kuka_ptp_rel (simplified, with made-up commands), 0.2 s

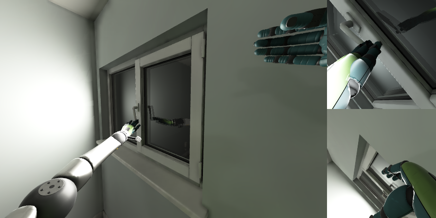R joints 42 118 22 125 90 -29 134, 308 -217 1630, 52 85 11, 79 -53 31, 96, tips 15 -12 123, 21 106 124, 4 106 125, -13 107 122, -28 104 102. L joints 98 3 -104 16 -111 8 -148, 934 126 1267, 77 -6 -64, -62 15 -77, 29, tips 56 -104 74, 33 -141 99, 30 -155 94, -17 -145 97, -39 -121 88. Camera 139 -13 1518, 99 -10 -8, -10 -99 0

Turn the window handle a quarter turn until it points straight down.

L: PTP_REL {A1 0.23, A2 -0.42, A3 -1.93, A4 -0.34, A5 -3.65, A6 1.43, A7 5.68}
L: GRIP(15.9)
L: SET_index({index_x -2.2, index_y -0.7, index_z 0.0})
L: SET_middle({middle_x 0.5, middle_y 0.6, middle_z 1.4})
